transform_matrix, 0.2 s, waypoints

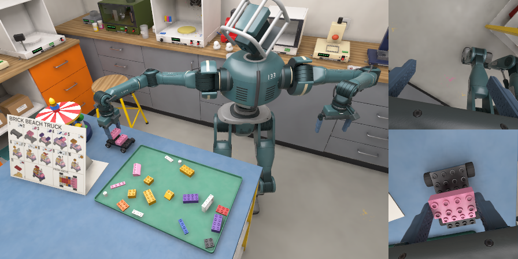R 145 -701 85, -2 -1 -100, -91 41 1, 62. L 249 328 148, 0 1 -100, 0 -100 -1, 110. Base. Camera 1091 -248 906, -75 -3 -66, 0 100 -5
right matrix: -0.413 -0.911 -0.016 0.145 -0.911 0.413 -0.007 -0.701 0.013 0.011 -1.000 0.085; gripper: 0.062
left matrix: 1.000 0.000 0.005 0.249 0.000 -1.000 0.007 0.328 0.005 -0.007 -1.000 0.148; gripper: 0.110
base: 0.000 0.000 0.000

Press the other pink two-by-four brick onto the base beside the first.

right matrix: -0.413 -0.911 -0.004 0.144 -0.910 0.413 -0.009 -0.704 0.009 0.000 -1.000 0.071; gripper: 0.051
left matrix: 1.000 0.000 0.004 0.249 0.000 -1.000 0.007 0.328 0.004 -0.007 -1.000 0.148
